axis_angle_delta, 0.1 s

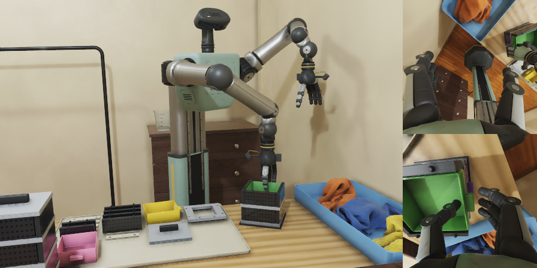R 463 -75 124, 1 -4 -100, -43 90 -4, 33, tips 0 -27 145, 23 24 147, 0 24 147, -23 23 146. L 482 204 445, 0 0 -100, 0 -100 0, 126, tips 0 76 145, 23 -74 147, 0 -74 147, -23 -74 147. Base. Camera 1373 -1314 607, -71 68 -17, 69 72 -3

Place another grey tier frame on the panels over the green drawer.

right position: 0.0 0.0 0.8; gripper: 3.3; thumb: 0.0 -0.1 0.0; index: 0.0 0.1 0.0; middle: 0.0 0.1 0.0; ring: 0.0 0.2 0.0
base: 0.0 0.0 0.0
